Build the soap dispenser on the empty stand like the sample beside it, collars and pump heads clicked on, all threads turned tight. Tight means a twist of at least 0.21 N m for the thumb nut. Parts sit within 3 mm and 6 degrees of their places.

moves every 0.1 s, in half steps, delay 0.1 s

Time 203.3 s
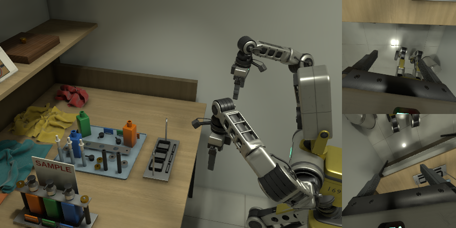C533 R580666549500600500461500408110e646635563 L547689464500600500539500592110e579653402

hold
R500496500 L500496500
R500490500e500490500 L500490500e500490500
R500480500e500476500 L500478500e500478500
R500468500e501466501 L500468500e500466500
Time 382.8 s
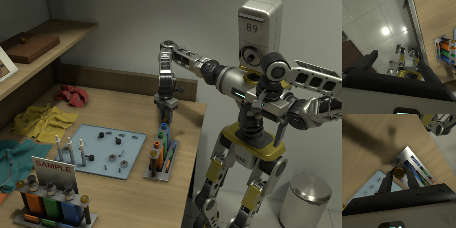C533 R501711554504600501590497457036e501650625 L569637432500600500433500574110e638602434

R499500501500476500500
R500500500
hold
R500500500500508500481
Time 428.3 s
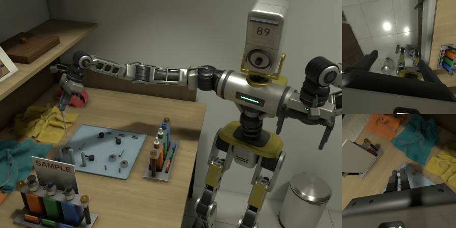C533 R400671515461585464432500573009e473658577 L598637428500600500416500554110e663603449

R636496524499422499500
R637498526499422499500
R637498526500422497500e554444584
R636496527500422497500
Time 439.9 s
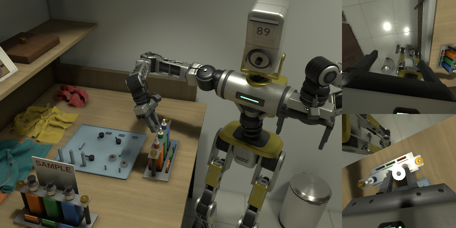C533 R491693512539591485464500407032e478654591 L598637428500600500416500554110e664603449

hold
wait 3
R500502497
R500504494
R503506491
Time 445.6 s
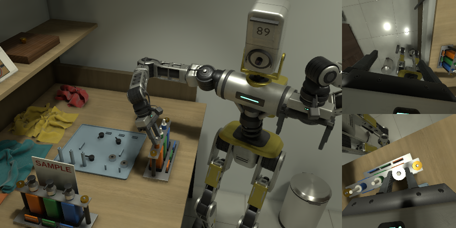C533 R492704506539591485464500407032e476658586 L598637428500600500416500554110e664603449

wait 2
R500502500
hold
R501506501
R500510500
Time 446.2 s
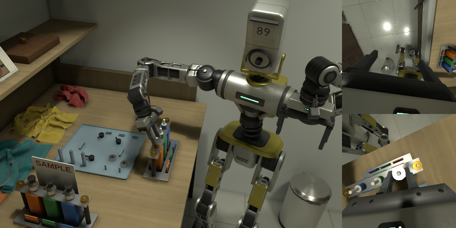C533 R493704506539591485464500407032e476658586 L598637428500600500416500554110e664603449

R500512500
R500512500
R500510500
hold
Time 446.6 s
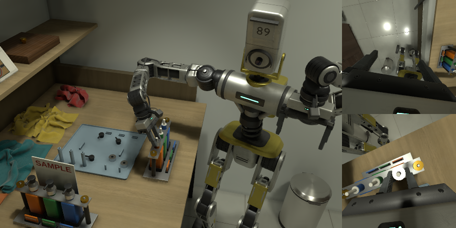C533 R493707506539591485464500407032e476658586 L598637428500600500416500554110e664603449

hold
hold
R500504500
R500510500
R500516500
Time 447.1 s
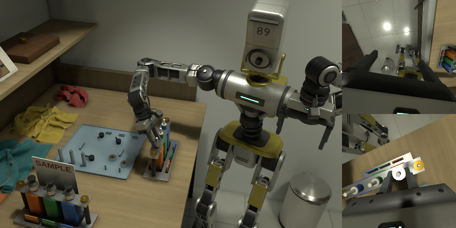C533 R493708506539591485464500407032e476658586 L598637428500600500416500554110e664603449

R500522500
R500528500
R500530500
R500532500
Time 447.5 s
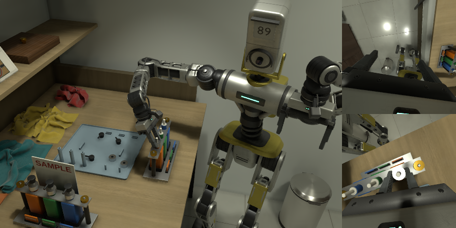C533 R493708506540590484464499407032e476658587 L598636428500600500416500554110e664603448

hold
hold
hold
R500510500501500501500
R500496500
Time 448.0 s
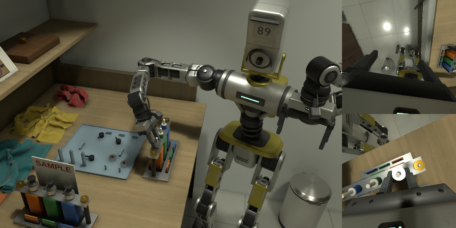C533 R493709506540590485464500407032e476658587 L598637428500600500416500554110e664603448

R500494500
hold
hold
hold
R500500500500500500500
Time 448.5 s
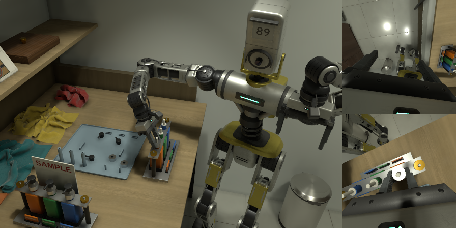C533 R493709506539591485464500407032e476658587 L598636428500600500416500554110e663603449

hold
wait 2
R500500500500500500512
hold
hold
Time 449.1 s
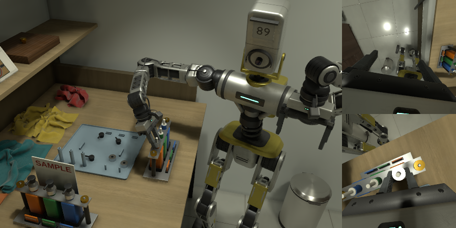C533 R493709506540591485464500407044e476658587 L598636428500600500416500554110e664603449

hold
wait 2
R500482500
R500462500
R500442500
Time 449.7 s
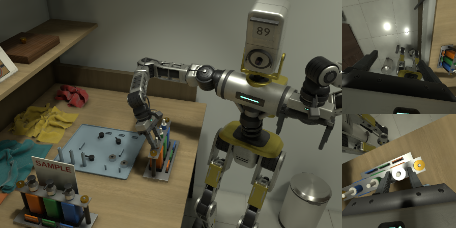C533 R492706506540591485464500407044e476658587 L598637428500600500416500554110e664603449

R500434500
R501442499
R501460499
R500480500
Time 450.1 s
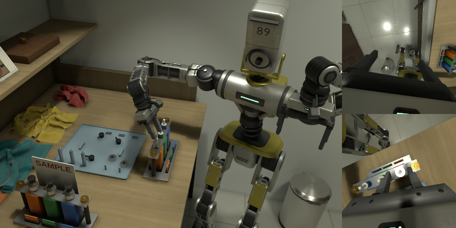C533 R493693506539591485464500407044e476657585 L598637428500600500416500554110e664603449

hold
hold
hold
B500500495
B500500482
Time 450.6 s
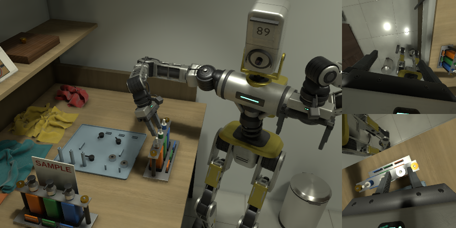C533 R493692507539591485464500407044e476657586 L598637428500600500416500554110e663603448

B500500465
L497500500 B500500450
R500500503 B500500442
R500500503 L499500501 B500500441
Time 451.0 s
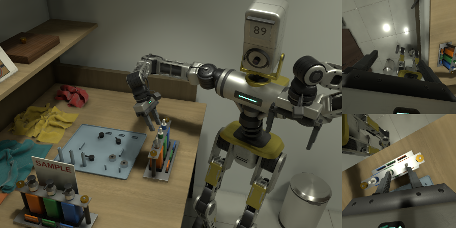C533 R490692519537591480453500412044e484657602 L585637428500600500423500563110e650603440

B500500448
B500500462
B500500480
R500500497
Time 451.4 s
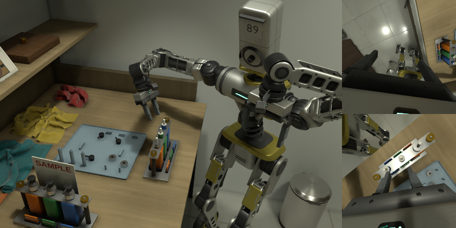C533 R488692535534591475441500419044e493657616 L569637432500600500433500574110e638603434

L503500497
hold
hold
hold
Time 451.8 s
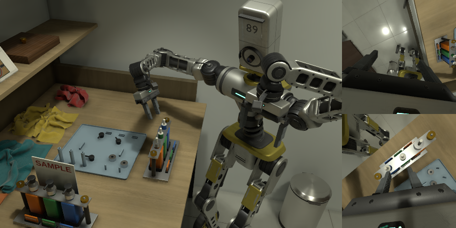C533 R488692535534591475441500419044e492657615 L569637431500600500432500574110e638603434

R491510494501498501500
R483522486503496506500
R469542478507494510500
R456560468510490515500
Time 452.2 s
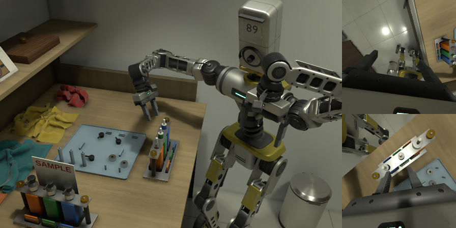C533 R485695533532592477443500418044e489660611 L569637431500600500432500574110e638603435

R442576457513486521500
R432588450514484523500
R425594445514484525500
R425594445513484527500
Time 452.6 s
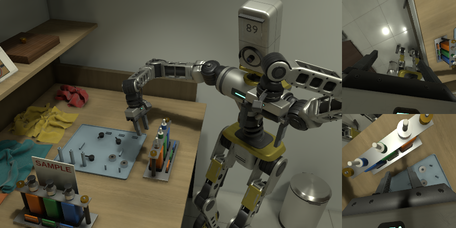C533 R470716522518598491453501412044e483670594 L569637431500600500432500574110e638603435

R433586451511486525500
R443576458509488523500
R456562468506490517500
R470546479503492511500
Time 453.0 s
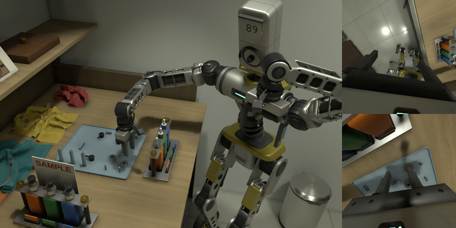C533 R458733512503600500462501408044e481677580 L569637431500600500432500574110e638603435

R483526489501496507500
R494512497
R497504500
hold
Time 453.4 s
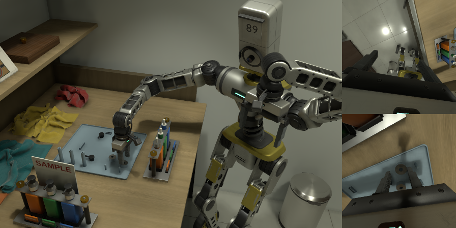C533 R456736511500600500464501407044e481678578 L569637431500600500432500574110e638603435

R500500500
hold
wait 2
R499512496499500501500
R497524492
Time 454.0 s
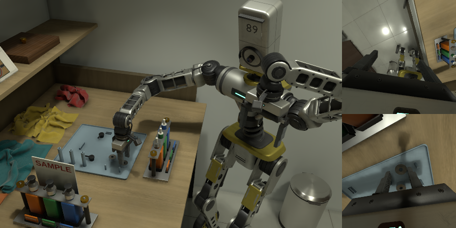C533 R455737511500600500463500407044e481678578 L569637431500600500432500574110e638603434

R499530493
R501526496
R500516500
hold
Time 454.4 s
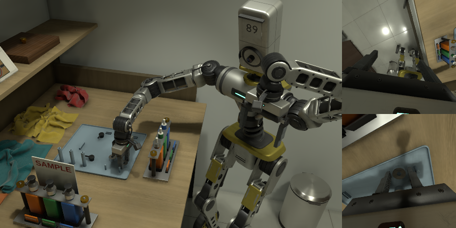C533 R455743510500600500464500407044e482680576 L569637431500600500432500574110e638603434

R500500500
R500500500500502500481
R500500500
hold
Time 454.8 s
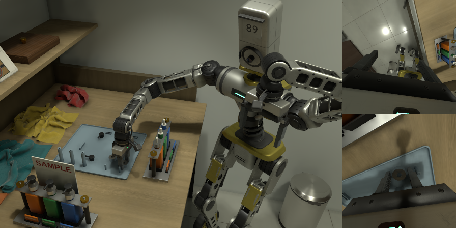C533 R455743510500600500463500407032e482680577 L569637431500600500432500574110e638603434

hold
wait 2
R501488501500498500500
R506472503
R516452507500494500500
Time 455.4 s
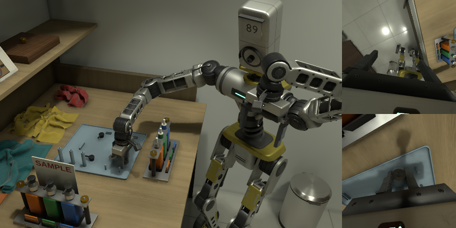C533 R456741510500600500463500407032e482679577 L569637431500600500432500574110e638603434

R528436511500488500500
R545420517500482500500
R560408522501478499500
R569404526501472499500
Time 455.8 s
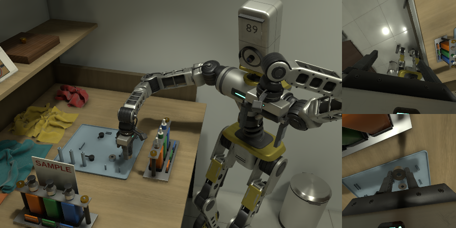C533 R463726513499600499473499404032e481673584 L569637431500600500432500574110e638603434

R575404529501470499500
R578408532501470499500
R578412529501470499500
R571426528501470499500e497464517
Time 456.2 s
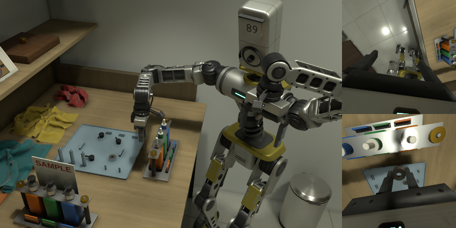C533 R480705519499600499495499400032e480666590 L569637431500600500432500574110e638603434

R562444525501474499500e499460513
R547466518500482497500e500474511
R531484511500488497500
R517498506
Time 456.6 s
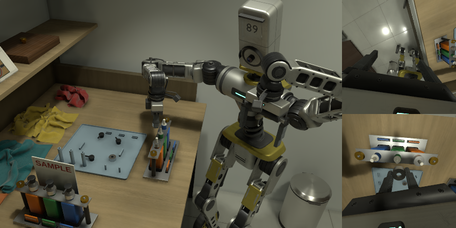C533 R492694524500600500513500401032e480660592 L569637431500600500432500574110e638603435

R507502501500498500500
hold
hold
hold
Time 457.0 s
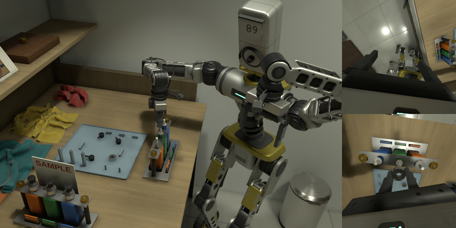C533 R493695524500600500514500401032e480660592 L569637431500600500432500574110e638603435

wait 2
R500504500
R501508499
R504510499
R507510499
R506510497
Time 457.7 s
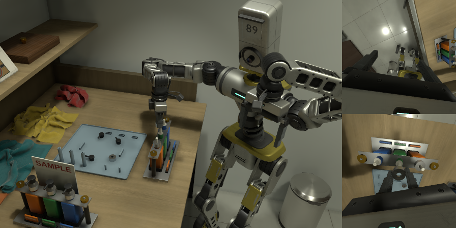C533 R494697524500600500514500401032e480661592 L569637431500600500432500574110e638603435

R504510499
R504510499501500499500
R504510499
R501510499
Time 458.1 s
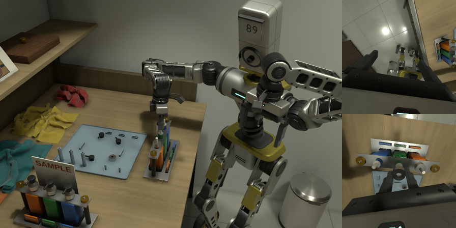C533 R495698524500600500514500401032e480662592 L569637431500600500432500574110e638603435

R500510500
R500512500
R501512501
R500510500
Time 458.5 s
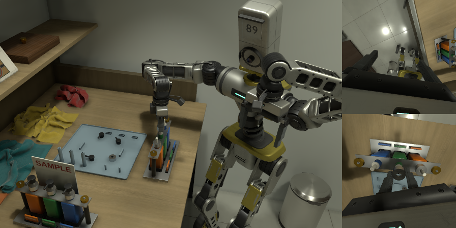C533 R495701524500600500514500401032e481663592 L569637431500600500432500574110e638603435

R500510500
R500512500
R500512500
R500510500
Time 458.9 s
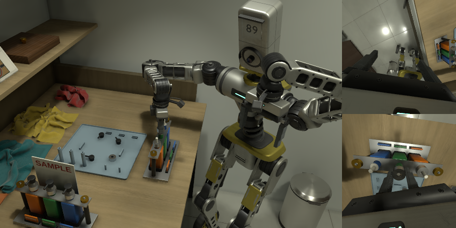C533 R495704524500600500514500401032e481664593 L569637431500600500432500574110e638603435

R499510499
R499512499
R500512500
R500512500
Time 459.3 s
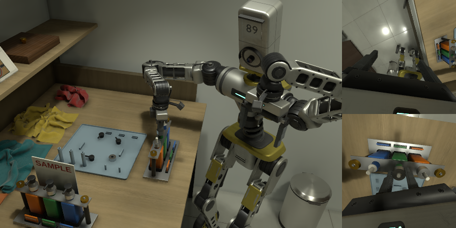C533 R495706524500600500514500401032e481665593 L569637431500600500432500574110e638603435

R500510500
R500500500
hold
hold
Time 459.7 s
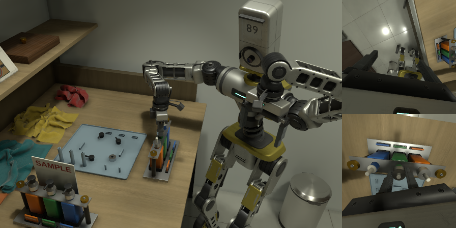C533 R495706524500600500514500401032e481665593 L569637431500600500432500574110e638603435

hold
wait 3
R500502500
R500504500499500501500
hold
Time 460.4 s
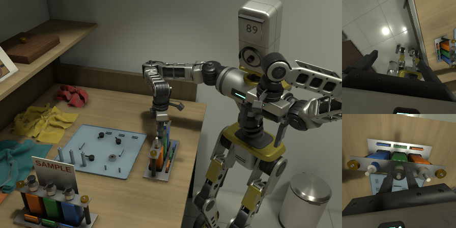C533 R495706524500600500514500401032e481665593 L569636431500600500432500574110e638603435

R499504501
R497504500
R497504497
R499504496
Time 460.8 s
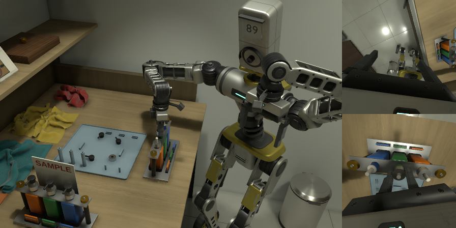C533 R495706524500600500514500401032e481665593 L570637431500600500432500574110e638603435

R503504494
R506504497
R507504501
R504504504
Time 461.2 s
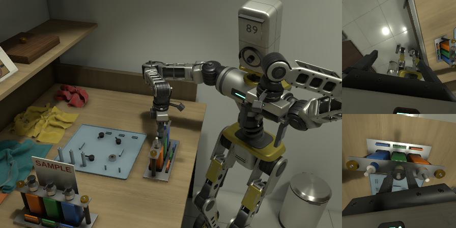C533 R496706523499600500514500401032e481665593 L569637431500600500432500574110e638603435

R501504507
R499504507
R494504506
R493504504
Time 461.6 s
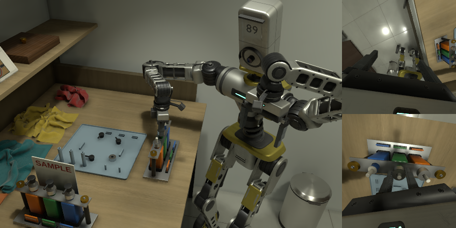C533 R496706524500600499514499401032e481665594 L570637431500600500432500574110e638603435

R492504500
R493504496
R497504494
R500506497
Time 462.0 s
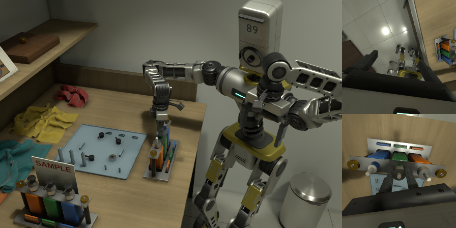C533 R495706524500600500514500401032e481665593 L569636431500600500432500574110e638603435

R503508500
R503510500
R503514500
R500500500
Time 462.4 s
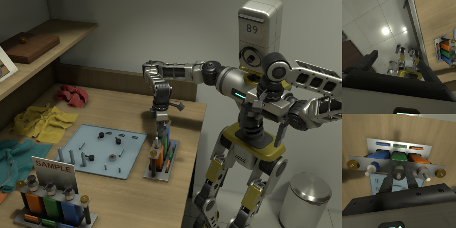C533 R495706524499600500514500401032e481665593 L570636431500600500432500574110e638603435

hold
R500500500
hold
hold
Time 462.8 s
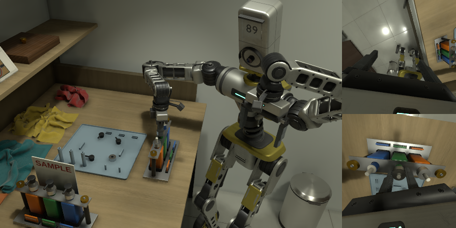C533 R495706524500600500514500401032e481665593 L569636431500600500432500574110e638603435

hold
R500500500
R501502501
R501504501
R500504500501498499500
R497504500
R497504503
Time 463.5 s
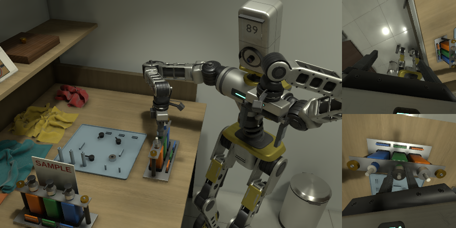C533 R495706524500600500515500401032e481665593 L569636431500600500432500574110e638603435

R499504504
R503504506
R504504504
R507504501
